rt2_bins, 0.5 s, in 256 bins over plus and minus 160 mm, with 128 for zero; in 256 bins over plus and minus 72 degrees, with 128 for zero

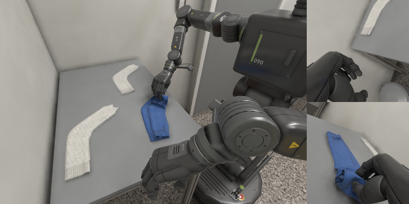R 359 -314 226, 32 14 -94, 86 38 35, 1, tips 18 46 120, 21 63 126, 3 61 125, -12 55 122, -27 56 109. L 644 91 339, 12 13 -98, -71 70 0, 31, tips 15 -24 124, 21 -70 125, 4 -70 125, -12 -70 122, -27 -72 109. Base. Camera 760 209 707, -44 -65 -62, -83 56 0

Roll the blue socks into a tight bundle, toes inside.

0 133 130 134 121 144 130 255 128 129 127 128 127 128 128 127 128 128 128 128 128 128 128 128 128 128 128 128 128 172 128 128 128 128 128 128 128 128 128 128 128 128 128 128 128 128 128 128
